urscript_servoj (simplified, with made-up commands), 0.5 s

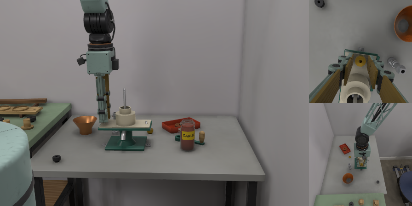R joints 53 52 102 0 26 82, 499 -628 124, 0 0 -100, 71 -70 0, 36. Torso joints 150. Base. Camera -550 45 512, 72 -64 -27, -66 -75 -1
servoj([0.9281, 0.9043, 1.7882, -0.0058, 0.4454, 1.4260])
rq_move(202)
set_torso([0.150])
set_base([0.000, 0.000, 0.0000])

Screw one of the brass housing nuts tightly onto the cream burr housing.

servoj([0.9297, 0.9038, 1.7892, 0.0027, 0.4437, 0.5889])
set_base([0.000, 0.000, -0.0002])
